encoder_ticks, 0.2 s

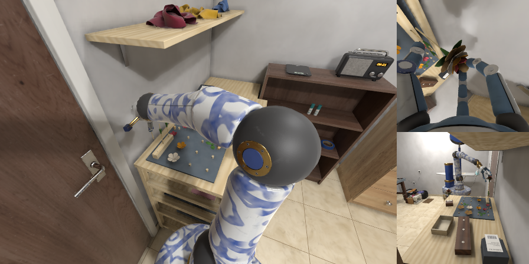R joints -60 -12 -58 118 -65 20 63, 581 -81 1146, 83 -18 -53, 51 -12 85, 61, tips 0 -82 146, 14 8 150, -15 8 149. Torso joints 471. Base. Camera 6 97 1504, 60 -48 -65, -62 -78 0
1369,1907,1385,3395,1306,2271,2761,61,0,-82,146,14,8,150,-15,8,149,471,0,0,2048

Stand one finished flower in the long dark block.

1336,1876,1395,3333,1378,2362,2681,57,0,-83,145,11,8,149,-12,8,148,470,0,0,2048
